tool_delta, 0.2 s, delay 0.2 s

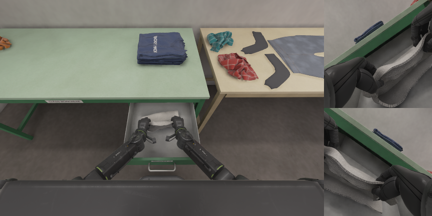R 68 735 363, -17 90 40, -1 -41 91, 5, tips 14 32 103, 17 50 106, 2 49 105, -11 43 103, -23 43 92. L -80 735 352, 18 90 40, 0 40 -91, 5, tips 13 -33 103, 16 -50 105, 2 -50 105, -11 -47 102, -23 -45 92. Base. Head 0 57. Camera 1412, 0 84 54, 100 0 0

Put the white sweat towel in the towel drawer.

R499499502500500500495t504535479i499475488m502488494r501498499l500500500 L499502504500500500495t505468481i501521490m501511495r501506497l500499500 B500500500
